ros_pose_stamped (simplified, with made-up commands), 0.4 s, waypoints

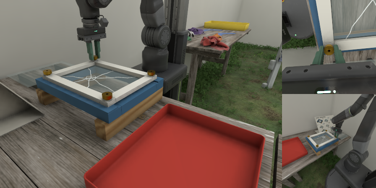R 396 -106 122, 0 0 -100, 100 -3 0, 25. Base. Camera 905 496 336, -73 -51 -46, -58 82 1
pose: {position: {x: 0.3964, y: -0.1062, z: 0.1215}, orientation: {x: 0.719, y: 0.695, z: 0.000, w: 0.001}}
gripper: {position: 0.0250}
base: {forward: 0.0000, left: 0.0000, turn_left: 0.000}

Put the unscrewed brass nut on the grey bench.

pose: {position: {x: 0.3959, y: -0.1072, z: 0.1254}, orientation: {x: 0.309, y: 0.951, z: 0.000, w: 0.000}}
gripper: {position: 0.0003}
